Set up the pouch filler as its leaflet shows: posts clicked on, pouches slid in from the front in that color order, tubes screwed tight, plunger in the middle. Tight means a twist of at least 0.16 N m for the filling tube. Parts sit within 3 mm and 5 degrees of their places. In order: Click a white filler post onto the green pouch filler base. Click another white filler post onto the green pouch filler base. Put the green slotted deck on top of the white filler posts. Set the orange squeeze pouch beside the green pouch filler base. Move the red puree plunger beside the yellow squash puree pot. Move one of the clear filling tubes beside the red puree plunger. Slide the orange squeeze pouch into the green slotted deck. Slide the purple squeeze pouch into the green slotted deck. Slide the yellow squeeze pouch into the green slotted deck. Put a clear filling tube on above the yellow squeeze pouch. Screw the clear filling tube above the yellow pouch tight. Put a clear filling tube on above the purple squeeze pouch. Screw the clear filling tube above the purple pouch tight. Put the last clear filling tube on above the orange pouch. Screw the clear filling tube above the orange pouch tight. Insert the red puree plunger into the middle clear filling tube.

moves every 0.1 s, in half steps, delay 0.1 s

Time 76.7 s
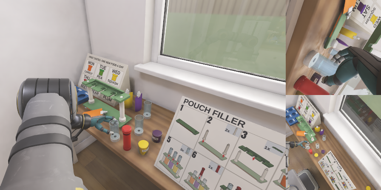C530 R470612372589543482518503598046t512509605i518567605m503567606e457534307

Rt501495500
Rt500499500
R493494500
R475486504
R460478508
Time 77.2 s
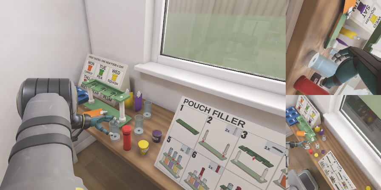C530 R469611372589543482518503598060t513503605i518575605m503576606e456534307

R452474509
R449474509m501500500
R449474509
R458478507
R475486504
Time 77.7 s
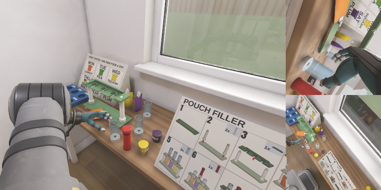C530 R459606374589543482518503598060t512503605i518575605m504576606e452537306

hold
R498496501
hold
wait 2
Rt500499500i499503500m500495499
Rt500494500i498507500m500481492
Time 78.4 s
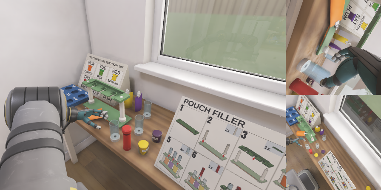C530 R456605374589542482518503598060t512503605i518575605m504576606e451537305

Rt500490499i496511499m500468477
Rt500489499i496510499m501469466
Rt500492499i497507499m503481467
Rm502493480
hold
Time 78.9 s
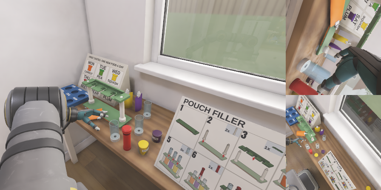C530 R456605374589542482518503598060t512491604i513589604m505537568e451537305

Rm500500497
hold
hold
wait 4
R499474516505490526500t500508501i500496501
R494456535507478552500t500513501i500490501e557396502
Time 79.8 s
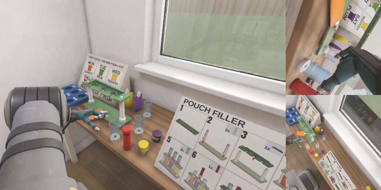C530 R456605375588545484517503599057t513492604i513586605m505537563e452535305

R486466564511468570500t500515501i500488501e574398504
R478498587514462575500t500512500i500491499
R473530609517460575500t500512500i500492499
R471546617520458573500t500512500i500490500
R472554622523456570500t500505500i500490500
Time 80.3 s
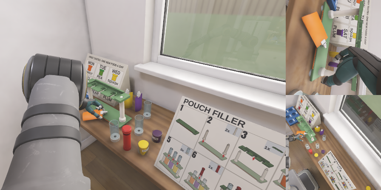C530 R451606394556582509491495600028t512512605i513569605m505537563e465524308

R473554613526456563500t500502500i500495500
R481540580520468545500t500502500i500496500
Rt500499500i500498500
Rt501505499i501493499m500500499
R501502504502496503500t500502500i500499500m500499500
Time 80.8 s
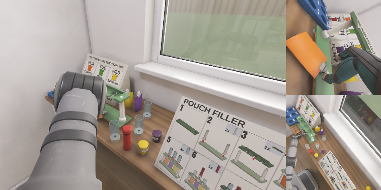C530 R446614409527592527476479595021t513515605i513561605m505537562e470533312

Rt500505499i500496499
Rt500500501i500502500
Rt500499500i500502500
R504504502501500502500m500501500
R506512505
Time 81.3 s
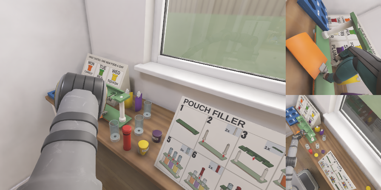C530 R446614410526592528475479594019t513517604i513561605m505536563e470533312

R508520507500498503500
R509524508500498503500
R509522508
R508522507
R506516505
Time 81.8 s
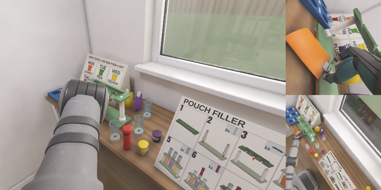C530 R447618411525593528474478594020t513517604i513561605m505537562e471538312

hold
R503504500
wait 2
Rt501503500i500498500
Rt501505500i500496500
R503502500
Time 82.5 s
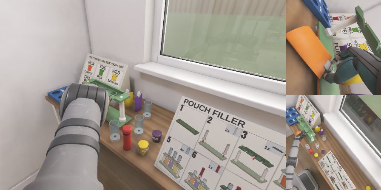C530 R448619412525593528474478594017t512519604i513560605m505537562e471539313

Rt501504500i500496500
Rt501503500i500496500
Rt500503500
Rt500503500i499496500
Rt501503500i500496500
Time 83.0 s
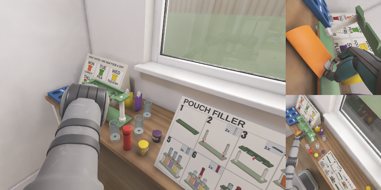C530 R448620412525593528474478594010t512524604i513554605m505537562e471539313

Rt500503500i500496500
Rt501500500i500499500
Rt501504499i501495498m500500499
Rt501508498i501491497m500500497
R500498500t501510497i501490497
R500490500501500492500t501508498i501493498m500500497
